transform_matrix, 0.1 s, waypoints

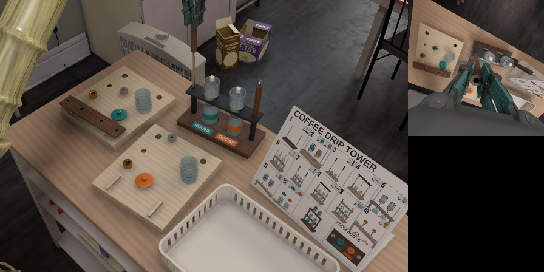R 908 -398 1297, 0 0 -100, -21 -98 0, 17. Base. Camera -210 -840 2089, 63 22 -75, 35 -94 2
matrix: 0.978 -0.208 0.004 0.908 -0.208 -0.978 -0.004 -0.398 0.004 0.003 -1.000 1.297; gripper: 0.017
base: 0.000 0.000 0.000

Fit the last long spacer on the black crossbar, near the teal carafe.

matrix: 0.978 -0.208 -0.001 0.908 -0.208 -0.978 -0.006 -0.397 0.001 0.006 -1.000 1.288; gripper: 0.010
